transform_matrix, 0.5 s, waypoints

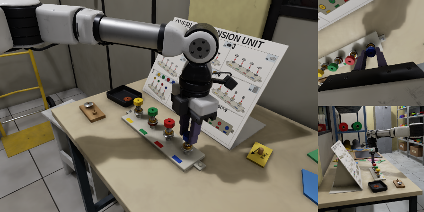R 798 -69 75, -1 0 -100, -17 -99 0, 28. Camera 478 -342 417, 54 65 -54, 78 -62 3
matrix: 0.985 -0.170 -0.007 0.798 -0.170 -0.985 0.000 -0.069 -0.007 0.002 -1.000 0.075; gripper: 0.028

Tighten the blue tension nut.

matrix: 0.980 -0.197 0.000 0.799 -0.197 -0.980 -0.001 -0.068 0.000 0.001 -1.000 0.075; gripper: 0.043
